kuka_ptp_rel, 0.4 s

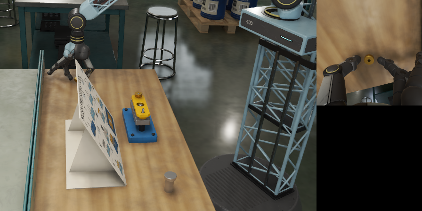R joints 45 79 18 54 -23 50 21, 755 -515 25, 0 1 -100, 69 -73 -1, 47, tips 0 -36 176, 30 124 157, 0 34 178, -30 124 157. Torso joints 701. Camera 1528 1165 928, -52 -70 -49, -83 56 9

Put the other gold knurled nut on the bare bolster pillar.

PTP_REL {A1 0.00, A2 0.10, A3 0.00, A4 -0.17, A5 0.01, A6 0.07, A7 -0.05}
GRIP(36.3)
SET_thumb({thumb_x 0.0, thumb_y 6.2, thumb_z 0.1})
SET_middle({middle_x 0.0, middle_y -6.1, middle_z -0.1})
